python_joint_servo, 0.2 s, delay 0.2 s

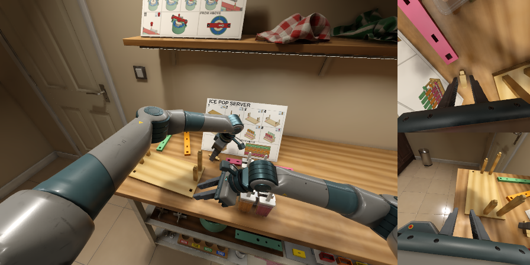R joints 63 29 -80 126 -119 56 10, 458 100 958, 7 71 -70, 100 -10 0, 36. L joints 84 8 -103 66 -105 86 -51, 732 86 877, 12 29 -95, -93 37 -1, 36. Torso joints 750. Base. Head 14 37. Camera 141 21 1489, 77 20 -60, 25 -97 0
right.servo_j([1.092, 0.500, -1.395, 2.192, -2.084, 0.970, 0.171])
right.gripper.move(0.036)
left.servo_j([1.467, 0.145, -1.799, 1.147, -1.830, 1.496, -0.891])
left.gripper.move(0.036)
torso.move(0.750)
base.move(0.000, 0.000, 0.000)
head.move(0.250, 0.645)

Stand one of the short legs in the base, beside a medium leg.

left.servo_j([1.472, 0.144, -1.797, 1.147, -1.826, 1.502, -0.893])
left.gripper.move(0.000)
head.move(0.250, 0.647)
